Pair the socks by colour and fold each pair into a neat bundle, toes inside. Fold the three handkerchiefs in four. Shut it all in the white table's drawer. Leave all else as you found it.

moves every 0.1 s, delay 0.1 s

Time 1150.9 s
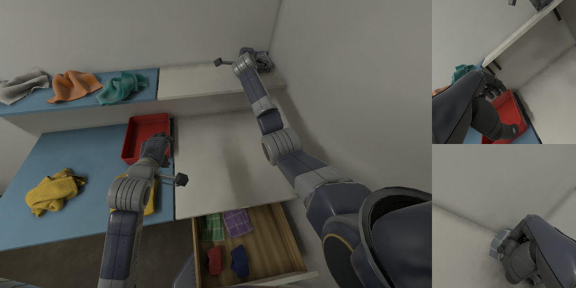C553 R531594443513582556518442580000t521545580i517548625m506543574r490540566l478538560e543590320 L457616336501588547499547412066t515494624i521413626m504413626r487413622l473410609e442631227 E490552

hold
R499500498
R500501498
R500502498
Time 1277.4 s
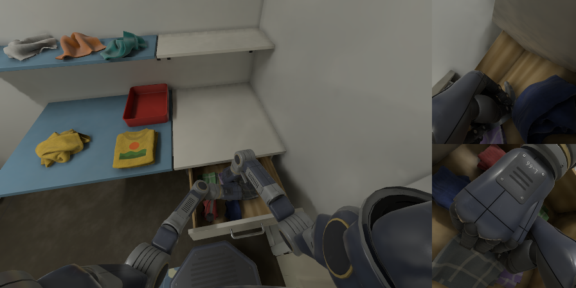C552 R525699342539591516410541485000t517537623i522550625m504545625r488547621l472549610e558631272 L528700323535591522406535502000t514457624i522446626m502451626r487453622l473451609e455632252 E490552

Rt499496500i499512500m499515501r500516501l499520501 Lt502508499i499491499m501487499r500482500l498483501
Rt498488501i499517500m499521501r500519500l500519500 Lt501518500i499484500m501484500r500482500l500481500
Rt498483502i499517499m499519500l501513499 Lt501522501i498486499m502484499r501489499l500489500
Rt499489502i500511500m500511500 Lt500515501i499492500m501490500r500493500l501493499
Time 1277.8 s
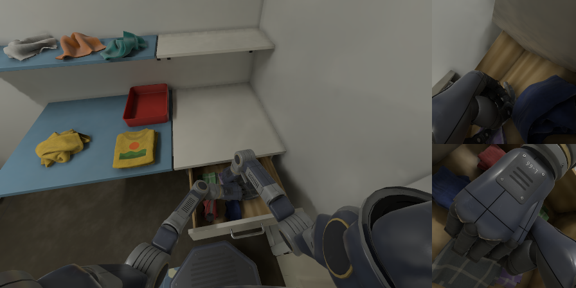C552 R525699342539591516410541485016t516532623i521562626m505563626r487564622l471568610e558631272 L528700323535591522407535502015t515467624i521435626m503438625r487436622l472434610e455632252 E490552

Rt500496501i500503500m499503500l501502499 Lt500505501i500499500m501496500
hold
Rt500501500m500499500 Lt500499500r500499500
hold
hold
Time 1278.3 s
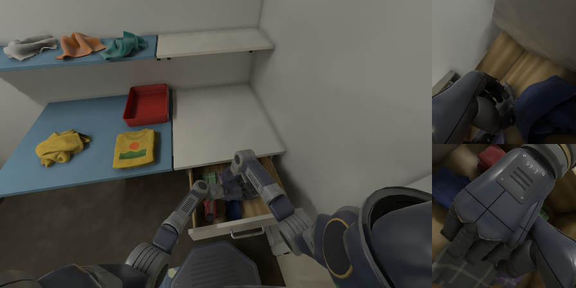C552 R525699342539591516410541485029t515525625i521568625m504568625r487569622l473571609e558631272 L528700323535591522407535502029t516475624i521432625m504431625r487431622l473429609e455632252 E490552

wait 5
R499499499 L499499499
R499495499 L499495499
R499491499 L499491499
R499489500 L499488499
R500487500 L500487499
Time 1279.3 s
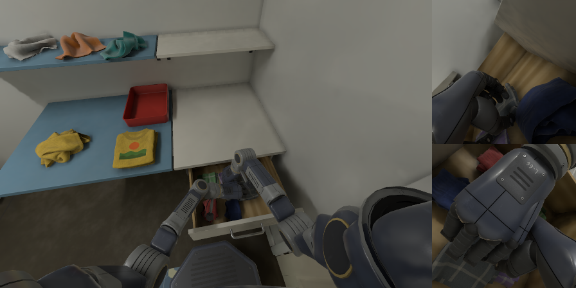C552 R525696341538591516410541484029t515525625i521568625m504568625r487569622l473571609e558631272 L528697323535591522406535502029t516475624i521432625m504431625r487431622l473429609e455632251 E490552

R500486500e505499501 L500487499
R500486499 L500486499
R500487499 L500485499
R499487499 L500486499
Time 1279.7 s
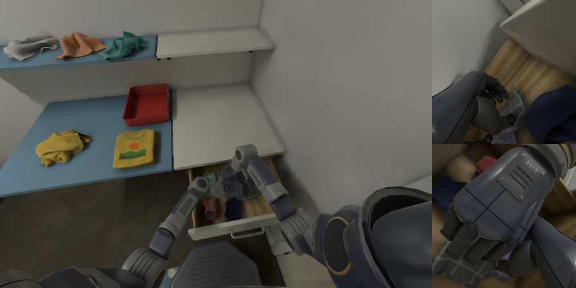C552 R525690342538591516410541485029t515525625i521568625m504568625r487569622l473571609e560631273 L528692323535591522406535502029t516475624i521432625m504431625r487431622l473429609e454633249 E490552

R500487499 L500487499
R500489500 L500488500
R500492499 L500490500
R499494499 L500494499
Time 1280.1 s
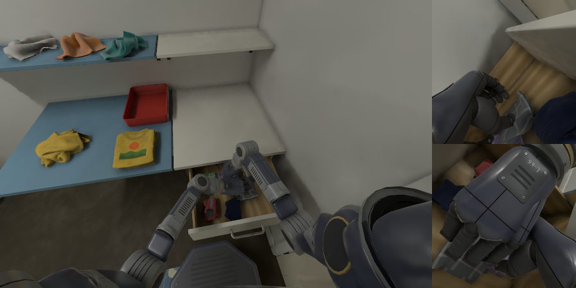C552 R525684342538591516410541485029t515525625i521568625m504568625r487569622l473571609e560631273 L529685323535591522406535502029t516475624i521432625m504431625r487431622l473429609e453633248 E490552

hold
R500500500 L499500499
hold
hold
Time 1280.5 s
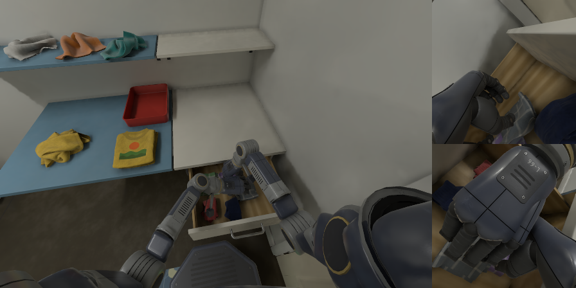C552 R525683342539591516410541485029t515525625i521568625m504568625r487569622l473571609e560631273 L529684323535591522406535502029t516475624i521432625m504431625r487431622l473429609e453633248 E490552

R499500499 L498493499t499509500i500491500m500491500r500491500l500491500
L496485498t499517500i500483500m500483500r500483500l500483500
L494479497r500487500
L492475496r500491500
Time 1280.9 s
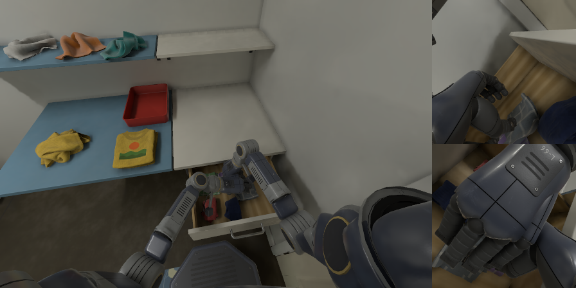C552 R525683342539591516410541485029t515525625i521568625m504568625r487569622l473571609e560631273 L528679323535591522407535502052t515486624i521420626m504419625r487419622l473417610e452633247 E490552

L489473496500499500500l500498500
L487472495500497500500
L484474494499492499500
L481475493498488499500
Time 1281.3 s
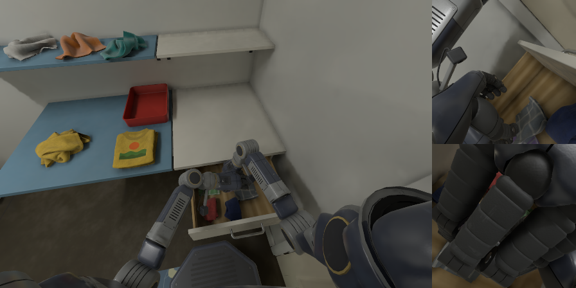C552 R525683342539591516410541485029t515525625i521568625m504568625r487569622l473571609e560631273 L524669322534591523406535500063t514492624i521415626m504414625r487414622l473412609e450634243 E490552

L478476492497486500500
L476477492497486500500
L474478491498486500500
L473479491498486500500
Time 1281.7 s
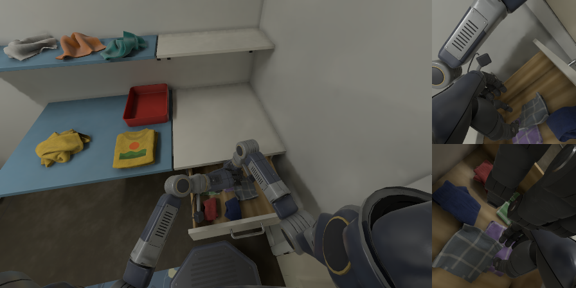C552 R525683342539591516410541485029t515525625i521568625m504568625r487569622l473571609e560631273 L513656318529592526409536477063t514492624i521415626m504414625r487414622l473412609e445635233 E490552

L473480492498486500500
L473481492498486500500
L474481494498485499500
L476482496498485498500
